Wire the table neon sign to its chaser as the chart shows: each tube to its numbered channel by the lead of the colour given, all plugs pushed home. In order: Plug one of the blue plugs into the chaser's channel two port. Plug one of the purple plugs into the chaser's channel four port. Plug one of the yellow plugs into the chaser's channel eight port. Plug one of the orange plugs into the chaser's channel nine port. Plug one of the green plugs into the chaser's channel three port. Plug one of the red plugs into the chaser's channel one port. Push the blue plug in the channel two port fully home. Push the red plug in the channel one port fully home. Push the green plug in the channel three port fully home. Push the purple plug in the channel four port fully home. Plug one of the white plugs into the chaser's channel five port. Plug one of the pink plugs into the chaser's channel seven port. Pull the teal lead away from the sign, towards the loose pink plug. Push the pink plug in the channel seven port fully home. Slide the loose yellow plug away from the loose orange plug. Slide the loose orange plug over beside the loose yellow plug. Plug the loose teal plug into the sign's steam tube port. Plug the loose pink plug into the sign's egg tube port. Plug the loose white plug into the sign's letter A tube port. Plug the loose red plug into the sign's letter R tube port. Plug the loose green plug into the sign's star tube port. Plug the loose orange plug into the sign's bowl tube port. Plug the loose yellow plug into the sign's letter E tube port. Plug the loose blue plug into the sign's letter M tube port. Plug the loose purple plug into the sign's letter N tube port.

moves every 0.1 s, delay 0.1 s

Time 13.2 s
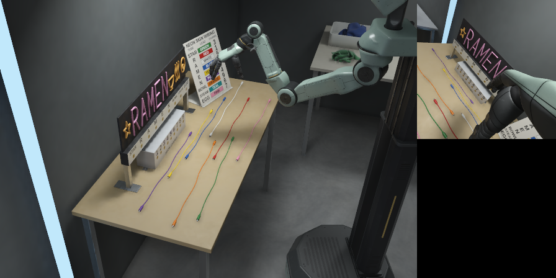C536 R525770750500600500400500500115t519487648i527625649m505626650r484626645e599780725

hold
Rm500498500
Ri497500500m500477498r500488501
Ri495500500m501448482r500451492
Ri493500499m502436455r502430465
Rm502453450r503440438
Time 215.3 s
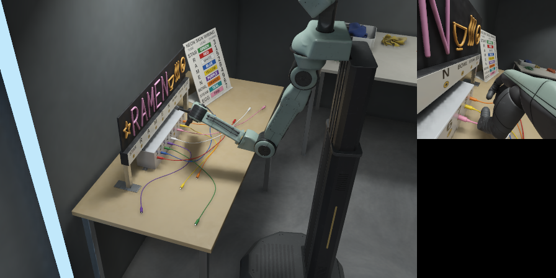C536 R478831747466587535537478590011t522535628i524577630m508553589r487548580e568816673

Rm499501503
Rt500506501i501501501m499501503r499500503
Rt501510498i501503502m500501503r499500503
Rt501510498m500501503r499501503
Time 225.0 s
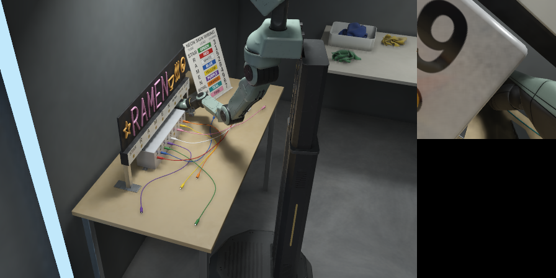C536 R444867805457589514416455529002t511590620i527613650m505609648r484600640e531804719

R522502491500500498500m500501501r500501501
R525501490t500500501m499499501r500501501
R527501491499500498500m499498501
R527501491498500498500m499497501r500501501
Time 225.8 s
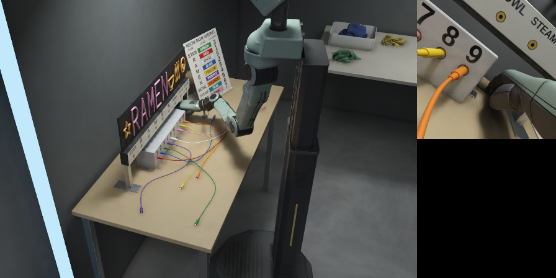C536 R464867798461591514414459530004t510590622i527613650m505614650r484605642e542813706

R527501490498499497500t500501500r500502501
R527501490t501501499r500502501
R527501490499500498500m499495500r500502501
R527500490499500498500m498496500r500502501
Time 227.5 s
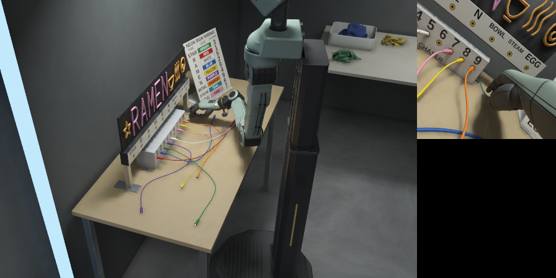C536 R490860789466593512412464531002t512578630i522610650m505588642r482587640e552818693

R496492503499501496500t505468489i500489489
R493492505499501494500i501490484
R491493507498502492500t501499497i502491486
R490494509497502491500t500506499i502491491
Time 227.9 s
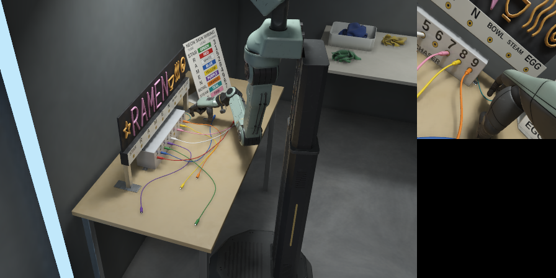C536 R489857790472595511410470532030t522524629i520594639m508553590r487548580e550818695

R489496508497502490500t501509500i502491497
R489495508497502490500t500510499i501491499
R489495509497502490500t500505500i500495500
R490496508498502491500t500499500i501495500
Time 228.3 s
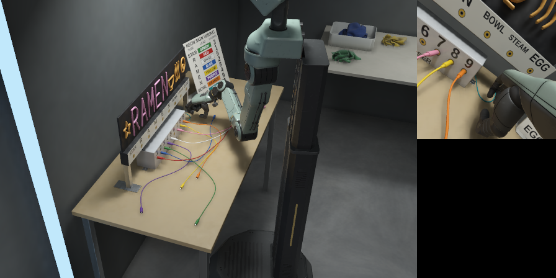C536 R485855794486599507408485536016t522532629i523582630m508553590r487548580e546815702

R491497507498502492500t500498500i500497500
R494498504499501494500t501500500
R497498502499501497500t500503500i500499500
R498499501t500501499i500498499m500500499r500500499
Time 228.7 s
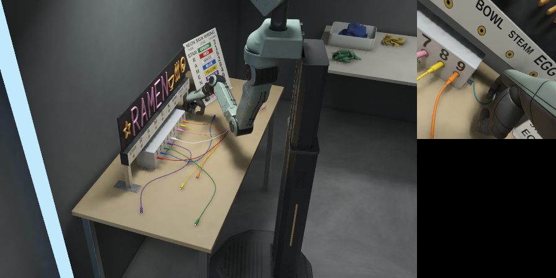C536 R482854797499600504408497539014t522532629i523578630m508553590r487548580e541812707

Rt499500500i500499500
R500500500t500499500
Rt500503499i500498499m500500499r500501499
Rt500501500i500501500m500500501r500500501
Rt500501500m500500501r500500501
Rt500500501i500501501
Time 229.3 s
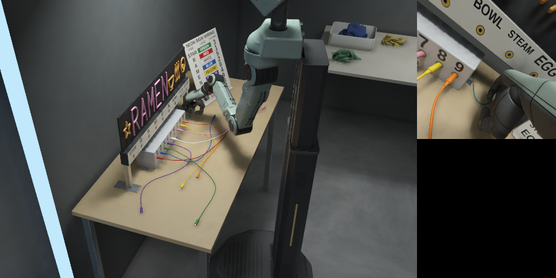C536 R481854797499600503408498540010t522535628i524577630m508552589r487548580e541812708

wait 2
R499502500
R497505501
R494510503500501499500
R491514505501502499500
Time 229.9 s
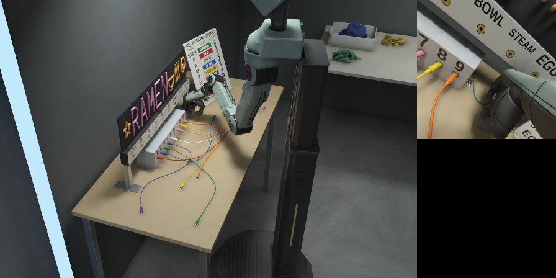C536 R481855797499600503408498539010t522535629i524577631m508553590r487548580e540812708

R491515505501502500500
R492514504500502500500
R494513502
R497511501
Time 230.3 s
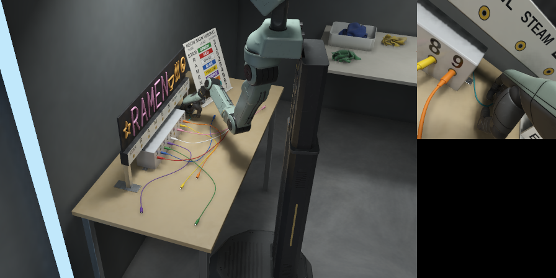C536 R477862799501600503409499542010t522535629i524577631m508553590r487548580e539811710

R500508500
R500505500
hold
hold
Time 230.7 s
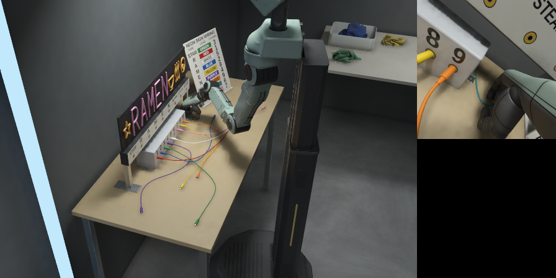C536 R476865800500600504409499542010t522535629i524577631m508553590r487548580e538811710

Rt500501500i500499500
R500501500t500505500i500495500
hold
Ri500495500
Ri500495500
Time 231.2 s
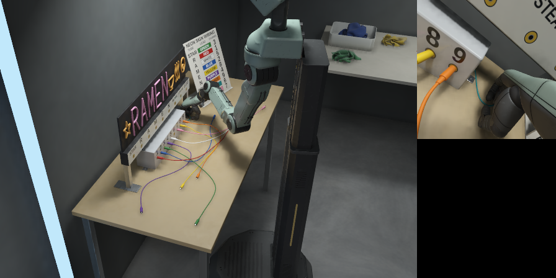C536 R476865800500600504409499542004t522540629i524573630m508553590r487548580e538811710

Rt500501500
Rt500502500i501496501
Rt500504500i500496501
Rt500504500i500496501
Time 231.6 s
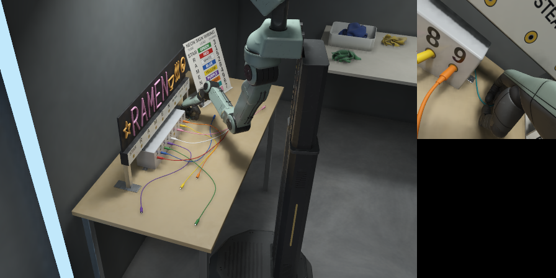C536 R476865800500600504409499542000t522541629i525568630m508553590r487548580e538811710

Rt500505500i500495500
Rt500504500
Rt500504500
Rt500505500i500497500
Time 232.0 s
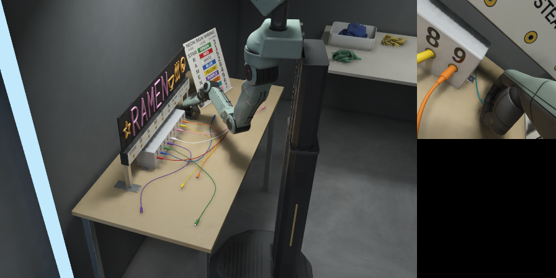C536 R476865800500600504409499542000t522546629i525563631m508553590r487548580e538811710

Rt500505499i501496499
Rt500501498i500499499
Rt501505497i501495498m500500498r500500498
R501499500t501508495i501493496m500499496r500500496
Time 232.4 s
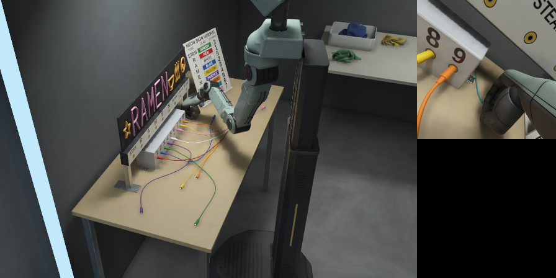C536 R476865800500600504409499542000t522547630i525563631m508553590r487548580e538811710

R503495499t501509495i502492496
R506491498m500500496r500500496
R510487497m500500496r500500497
R516484497m500500496r500500497
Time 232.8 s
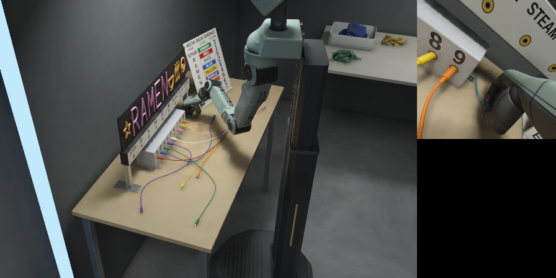C536 R478863799500600504409499542000t523547630i527562631m508552585r487548575e539811709

R521482497m500500496r500500497
R525481496m500500496r500501497
R528480496m500500496r500501497
R530479497m500500497r500501497
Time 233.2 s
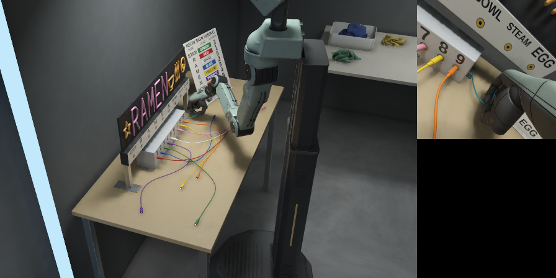C536 R488854798500600504409498543000t523547630i527562631m508552580r487549571e543813707

R530479497m500501497r500501497
R529479496r500501498
R529480496m500502499r500502499
R530480497r500502499
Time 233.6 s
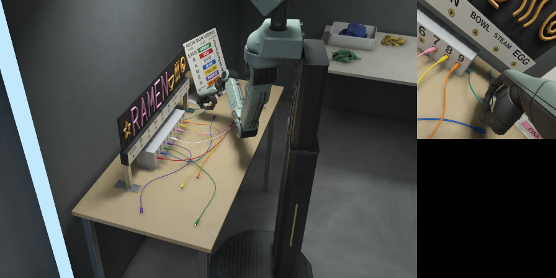C536 R501845796500600504410498542000t523547630i527562631m508553576r487550568e547814705

R530480499
R530481503
R530482508
R531483514
